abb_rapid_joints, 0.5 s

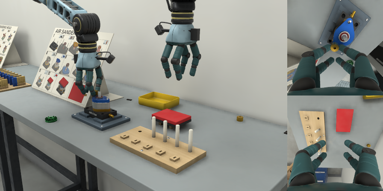R joints 86 62 -109 111 -100 70 -131, 424 -261 1069, 0 0 -100, 100 5 0, 44, tips 18 -30 131, 19 30 131, -19 31 131, -19 -31 131. L joints 68 25 -111 107 -120 70 -59, 331 49 972, 1 1 -100, -87 -49 -1, 15, tips 19 15 131, 19 -17 131, -19 -10 129, -19 9 129. Torso joints 931. Base. Camera -238 -785 1258, 67 68 -29, 71 -70 -1
T_ROB_R: MoveAbsJ [85.8,62.0,-108.6,111.1,-100.3,69.9,-131.4], vmax, fine, tool0;
T_ROB_R: g_MoveTo 44.4;
T_ROB_R: Set_thumb [18.3,-30.3,130.7];
T_ROB_R: Set_index [18.6,30.2,130.7];
T_ROB_R: Set_middle [-18.6,30.9,130.9];
T_ROB_R: Set_ring [-18.6,-30.8,130.7];
T_ROB_L: MoveAbsJ [68.3,24.8,-110.6,106.9,-119.9,70.1,-59.3], vmax, fine, tool0;
T_ROB_L: g_MoveTo 15.2;
T_ROB_L: Set_thumb [18.6,14.9,130.5];
T_ROB_L: Set_index [18.6,-16.6,131.2];
T_ROB_L: Set_middle [-18.6,-9.7,128.5];
T_ROB_L: Set_ring [-18.6,9.4,128.5];
Set_torso [931.1];
Set_base [0.0,0.0,0.0];

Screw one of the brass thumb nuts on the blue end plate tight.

T_ROB_R: MoveAbsJ [85.8,62.2,-108.6,111.3,-100.4,69.9,-131.3], vmax, fine, tool0;
T_ROB_R: Set_thumb [18.9,-30.9,130.9];
T_ROB_R: Set_index [18.6,31.0,130.8];
T_ROB_R: Set_middle [-18.6,31.2,131.0];
T_ROB_R: Set_ring [-18.6,-31.1,130.8];
T_ROB_L: MoveAbsJ [77.6,20.6,-119.0,103.0,-111.9,61.3,-133.4], vmax, fine, tool0;
T_ROB_L: g_MoveTo 0.2;
T_ROB_L: Set_thumb [18.6,5.7,126.9];
T_ROB_L: Set_index [18.6,0.7,124.5];
T_ROB_L: Set_middle [-18.6,-1.1,125.1];
T_ROB_L: Set_ring [-18.6,0.9,125.1];
Set_base [-0.1,0.0,0.0];
